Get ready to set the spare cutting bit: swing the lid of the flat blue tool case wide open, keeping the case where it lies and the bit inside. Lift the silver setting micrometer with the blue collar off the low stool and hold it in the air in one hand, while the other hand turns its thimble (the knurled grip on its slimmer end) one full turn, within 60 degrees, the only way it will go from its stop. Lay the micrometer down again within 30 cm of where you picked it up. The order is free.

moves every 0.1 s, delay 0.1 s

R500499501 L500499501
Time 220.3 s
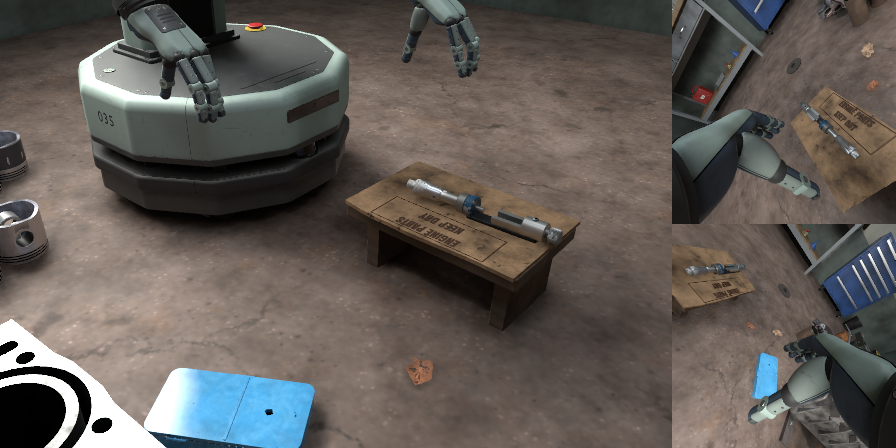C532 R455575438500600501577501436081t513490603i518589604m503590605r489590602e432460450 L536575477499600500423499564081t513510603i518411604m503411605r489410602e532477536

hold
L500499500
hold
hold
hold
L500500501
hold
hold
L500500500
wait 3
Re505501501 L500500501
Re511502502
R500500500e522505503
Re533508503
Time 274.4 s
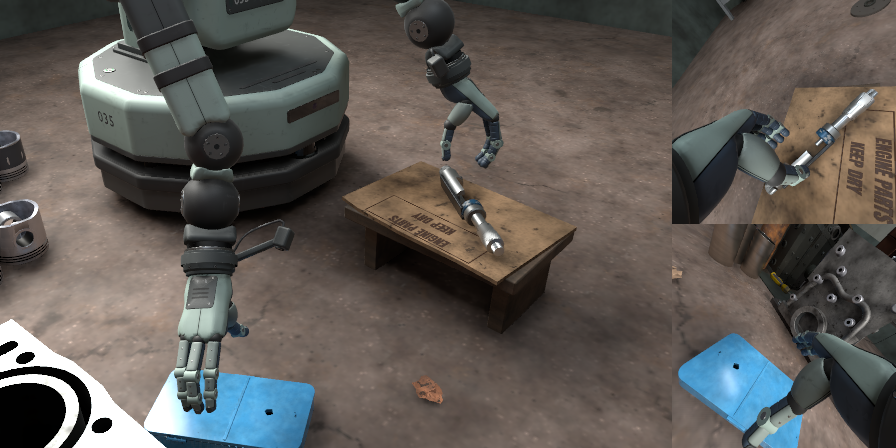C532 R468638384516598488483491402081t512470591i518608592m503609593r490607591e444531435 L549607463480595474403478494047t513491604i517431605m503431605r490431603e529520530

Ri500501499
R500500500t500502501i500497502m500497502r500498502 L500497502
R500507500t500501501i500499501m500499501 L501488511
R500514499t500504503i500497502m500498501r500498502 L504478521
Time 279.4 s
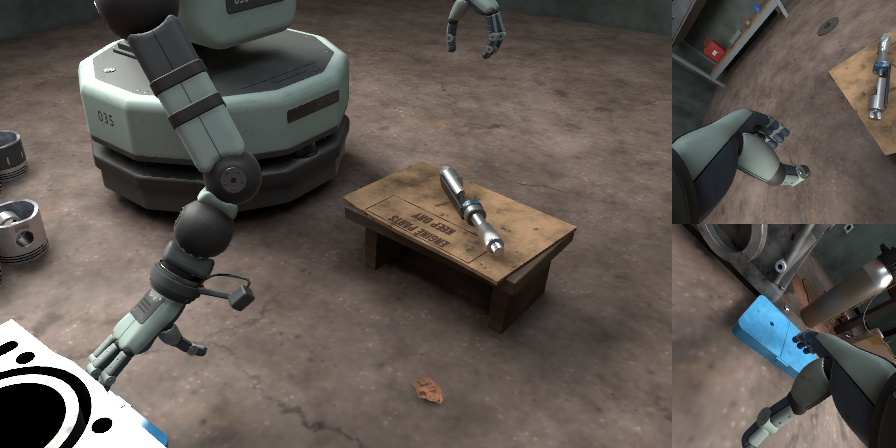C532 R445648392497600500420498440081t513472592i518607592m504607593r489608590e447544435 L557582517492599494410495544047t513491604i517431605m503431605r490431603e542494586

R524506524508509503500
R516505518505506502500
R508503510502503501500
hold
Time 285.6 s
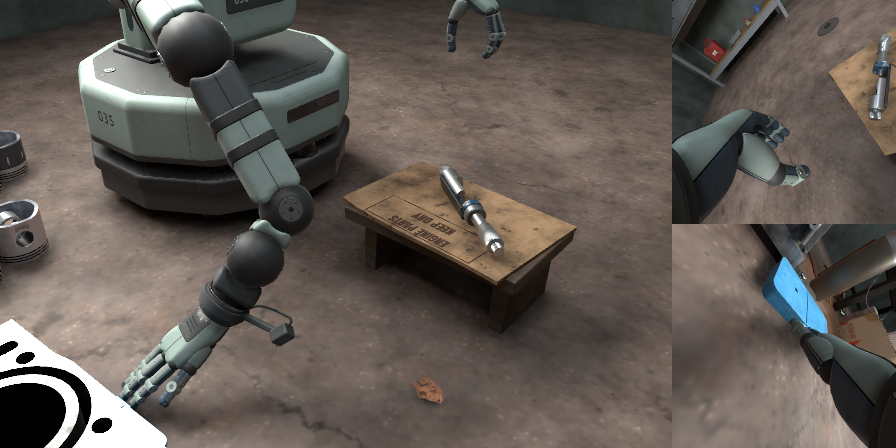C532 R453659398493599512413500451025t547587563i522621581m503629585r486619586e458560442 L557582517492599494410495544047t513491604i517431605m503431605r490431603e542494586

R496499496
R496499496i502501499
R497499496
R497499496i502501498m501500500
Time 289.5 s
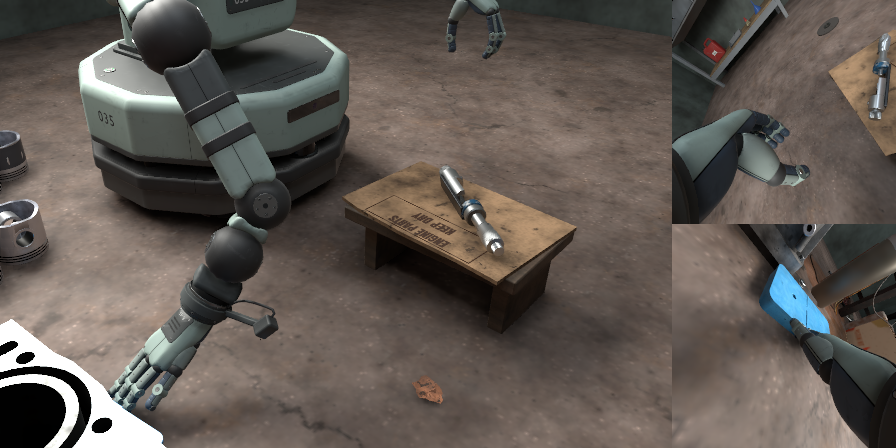C532 R449658396499600507416503445017t547587563i521612587m500621594r486619585e451554437 L557582517492599494410495544047t513491604i517431605m503431605r490431603e542494586

R489492490494498492500i508516480m509516479
R488491490493498492500i508517478m510516480 L500500500
R488491490493498492500i508518478m510516478
R488491489492498493500i507518477m511516477
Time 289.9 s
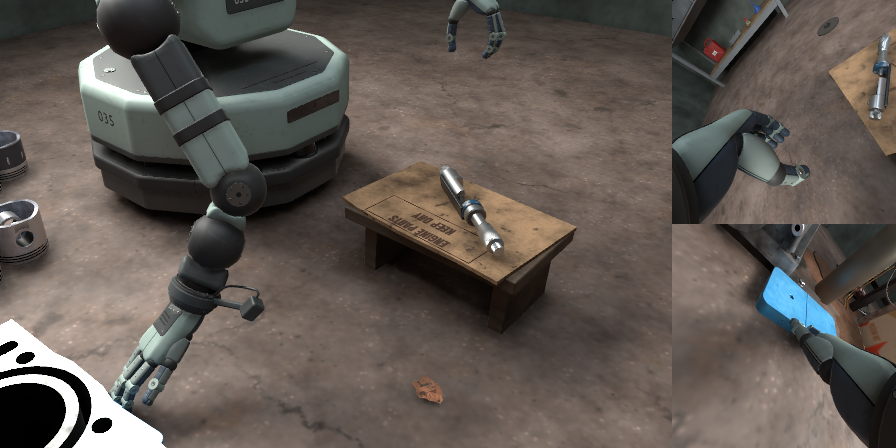C532 R450656396514599500417512445018t547587563i522612586m500624590r486619585e441547433 L557582517492599494410495544047t513491604i517431605m503431605r490431603e542494586

R487491488492499493500i507517479m511516477
R486491488492498493500i507517477m512515478r500499500
R485490489492498493500i507518476m513515478r500502497
R485490489491498494500
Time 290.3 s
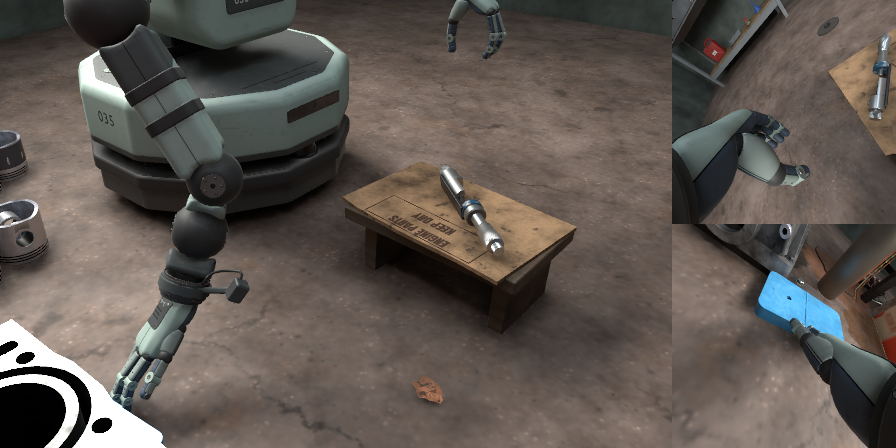C532 R450655396528596492419519444021t547587562i522615585m499626587r486618586e433544431 L557582517492599494410495544047t513491604i517431605m503431605r490431603e542494586

R485491488491498495500m514515478
R485492488493498497500
R485493488494497500500m515514478r499503496 L500499501
R485495488495497502500i507517474m515515476
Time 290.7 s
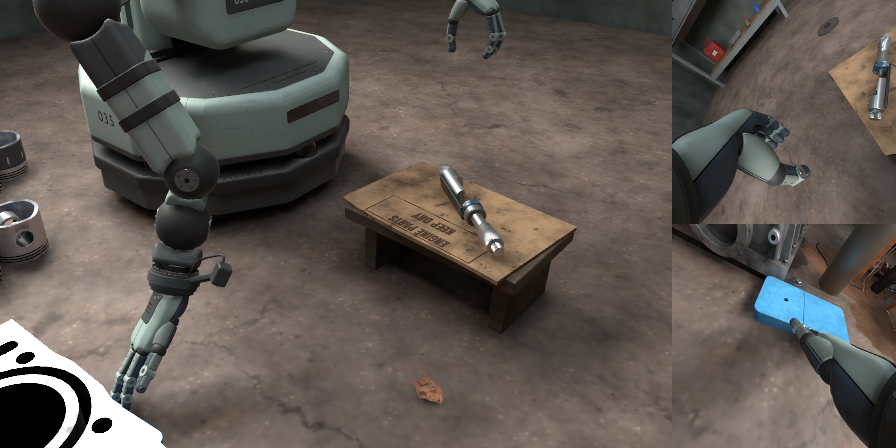C532 R450653397538592487421524444021t547587562i522616586m499627588r486619586e428542431 L557582517492599494410495544047t513491604i517431605m503431605r490431603e542494586

R486495487i507517473m516514475
Ri507517472
Rm517515475
Ri507518469m517515473
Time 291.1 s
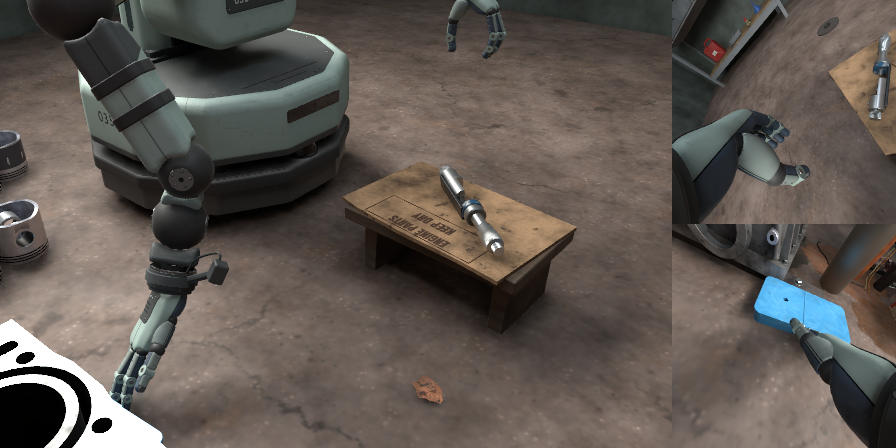C532 R450653397539591487421525444021t547587562i522616586m499627586r485619585e428542431 L557581517492599494410495544047t513491604i517431605m503431605r490431603e542494586

Ri507518468m518515473
R486495489i507518467m519513478
R488495492m519514475r500503496
R490495495m520512481r500500499
R492495496496497505500m520510483r500502497
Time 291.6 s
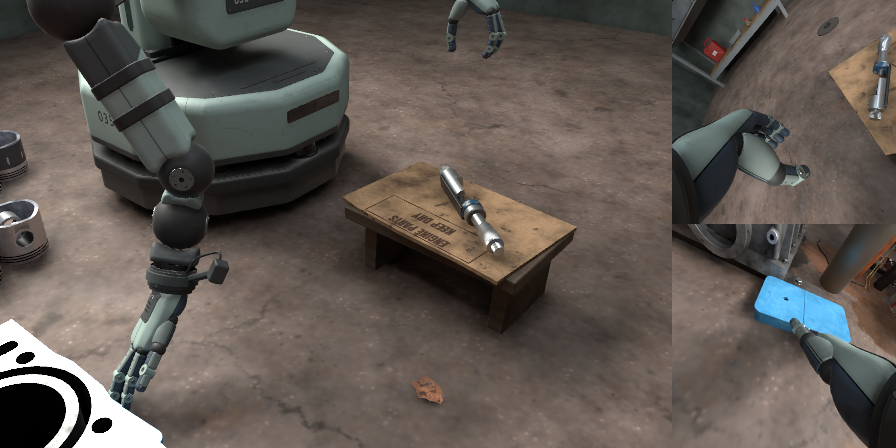C532 R451653397539591486421525444023t547587562i524617585m501628584r485619585e428542431 L557581517492599494410495544047t513491604i517431605m503431605r490431603e542494586

R493497497498497508500i503515472m519508486r500499500
R495499497502497512500i503514473m518506487r500503496
R496501497505497515500m516505489 L499500500
R496502497506497516500i499511477m515503492
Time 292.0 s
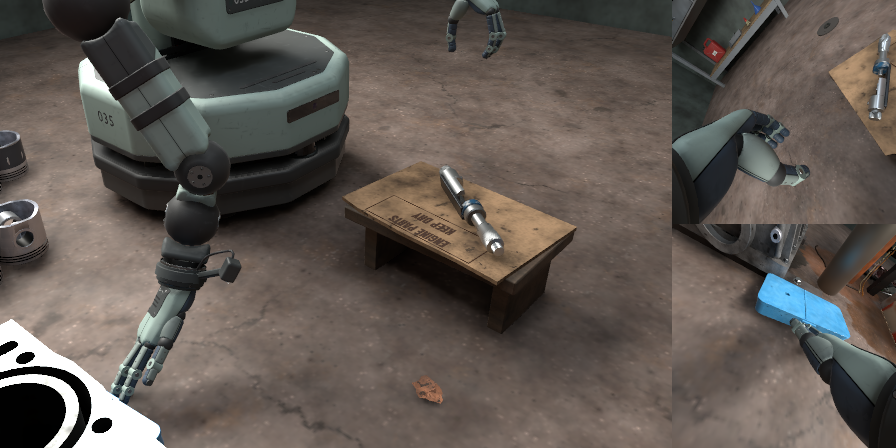C532 R452653399531594489420520444029t547587562i529624577m507633579r486617587e433543431 L557581517492599494410495544047t513491604i517431605m503431605r490431603e542494586

R495504496508498517500i497509480m514501495
R494504496509498517500i496508483m514500497
R494505496509498516500i495506485m513499498
R493505495509498516500i494505489m512498500
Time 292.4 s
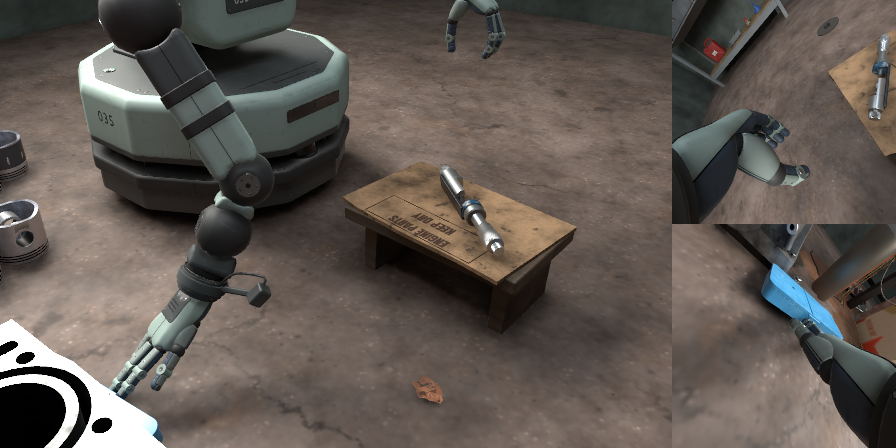C532 R451656401505600503416506445033t547587562i530629567m510636575r486619586e450550436 L557582517492599494410495544047t513491604i517431605m503431605r490431603e542494586

R493505495509498514500i494504492m511498501
R493504494508498512500i493503493m510496504
R493502493506498508500i494502495m508497503
R493500492i494502496m506498501
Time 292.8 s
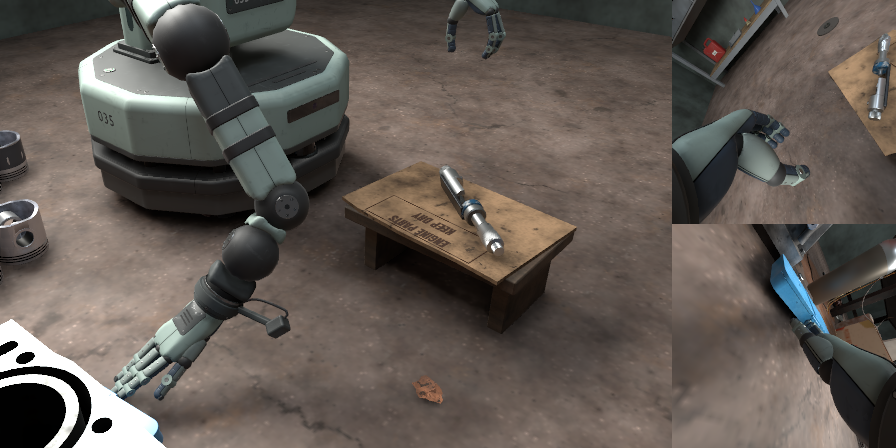C532 R450659401485598515417495445031t547587562i524629569m511633580r486619585e459561443 L557582517492599494410495544047t513491604i517431605m503431605r490431603e542494586

R493498491i495502497m505499500 L500499501
Ri496502496m505500499
R494497493i498504494m504500499
Ri499504494m503501498
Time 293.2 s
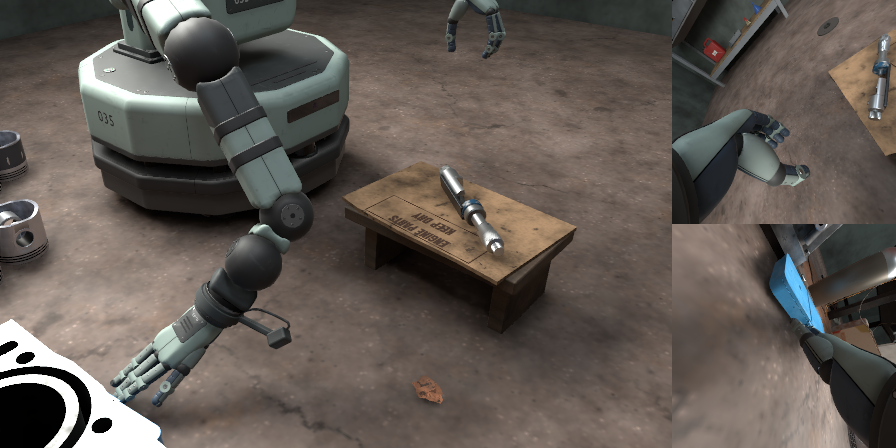C532 R449659400483597516417495444026t547587562i520624577m510628586r486619585e459562443 L557582517492599494410495544047t513491604i517431605m503431605r490431603e542494586

Rm502503497
Ri500504495
Rm501504495
Ri501504494m500504496
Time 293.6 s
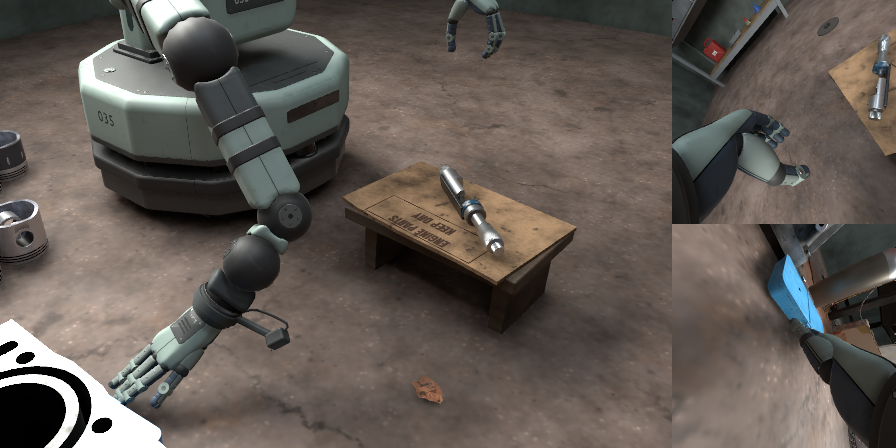C532 R449659399484597516417496444024t547587562i519621580m510626589r486619585e459562443 L557581517492599494410495544047t513491604i517431605m503431605r490431603e542494586

Ri502505493m499506493
R497498497m499505494
R498500498i503505494m498505495
R499501500i503505493m498505494
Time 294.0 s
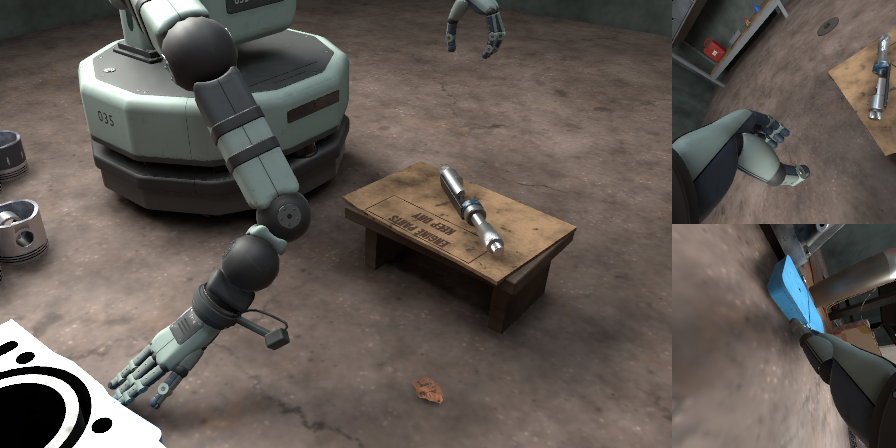C532 R449659399484597516417496444024t547587562i519621580m508626589r486619585e459562442 L557581517492599494410495544047t513491604i517431605m503431605r490431603e542494586

R500501502i503504495m497506493
R501499504i504502496m496505493
R503497506i504501497m496505493r500499500
R505493507i503501498m497502498r500502497
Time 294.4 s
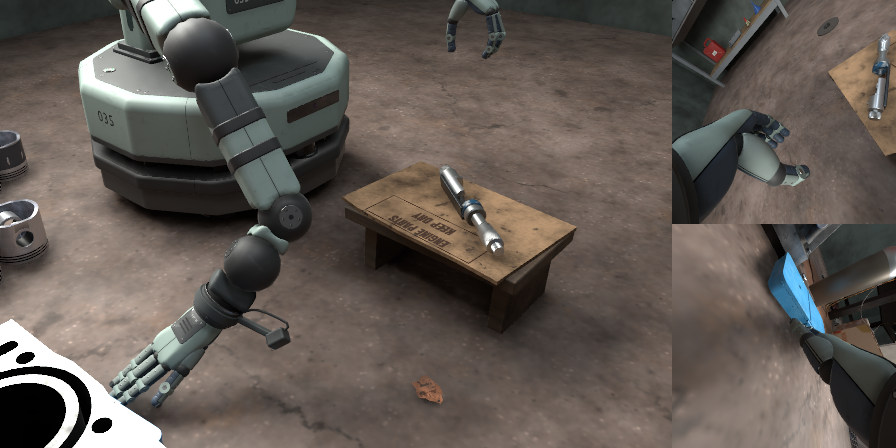C532 R449660400483597516417495444028t547587562i522624577m504631582r486619585e459562443 L557582517492599494410495544047t513491604i517431605m503431605r490431603e542494586

R505488507i502500500m499498503
R504485506i500498503m501496505 L500499500
R504484505i498497505
R502487503i498497505m501498502
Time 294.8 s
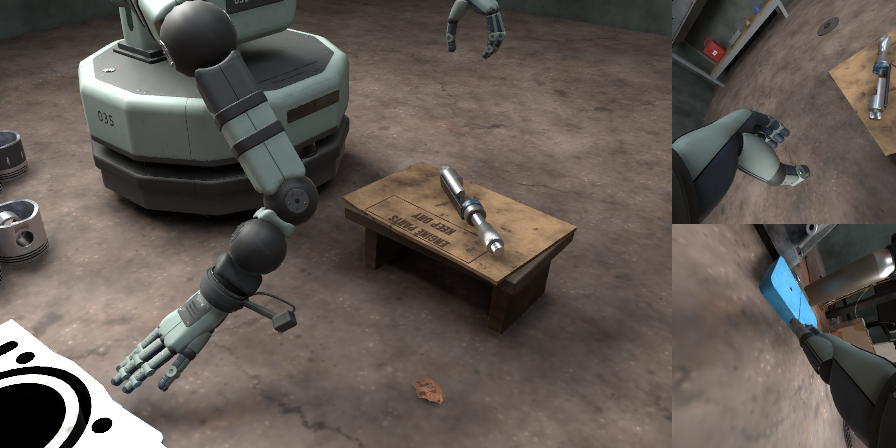C532 R451654403484597516418495444026t547587562i524623578m504629585r486619586e459555441 L557581517492599494410495544047t513491604i517431605m503431605r490431603e542494586

R501494502
Ri500499501
Ri500501499
R500499500
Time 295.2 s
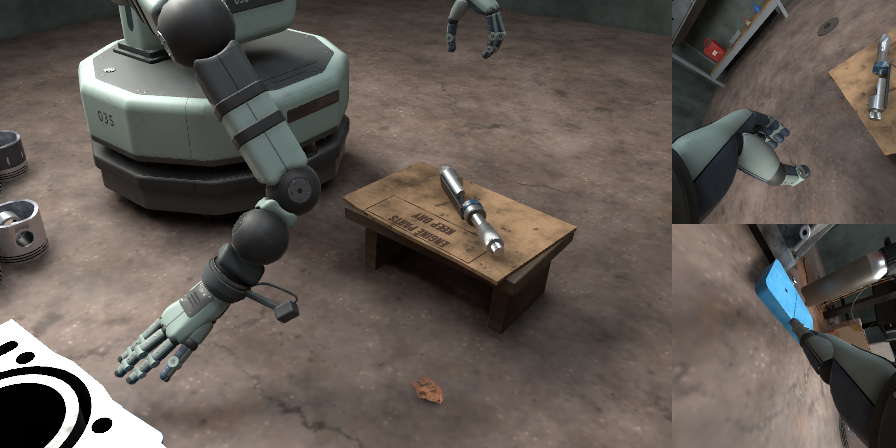C532 R452652404484597516417495444025t547587562i522620582m504629585r486619585e459553441 L557581517492599494410495544047t513491604i517431605m503431605r490431603e542494586

Ri500501498
Ri500501499
R498500502502497504500i500499500 L500500501
R495501506506490511500i500499501
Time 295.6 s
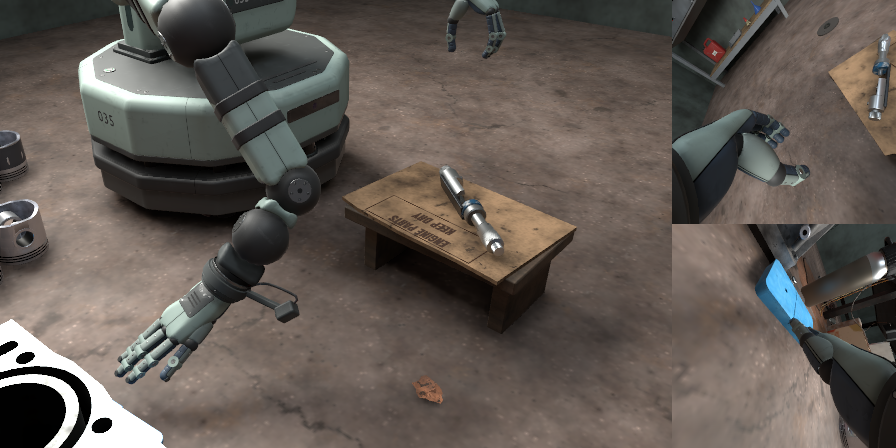C532 R451652404483597517418495443026t547587562i523622580m504629585r486619585e459553441 L557581517492599494410495544047t513491604i517431605m503431605r490431603e542494586

R492503510510483518500
R488503513513477524500
R485502514514474527500
R483499512515473527500
